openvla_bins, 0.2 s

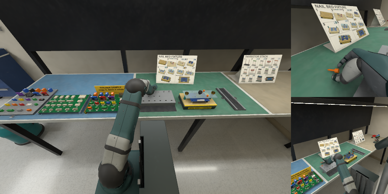R 53 -97 1031, -36 2 93, 88 -32 35, 16, tips 15 26 124, 15 69 126, 6 44 75. Base. Head -92 43. Camera 648, 0 -73 -68

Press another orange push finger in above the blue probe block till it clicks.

127 128 127 128 128 128 42 128 128 128 128 128 128 128 128 128 128 128 128 128 128
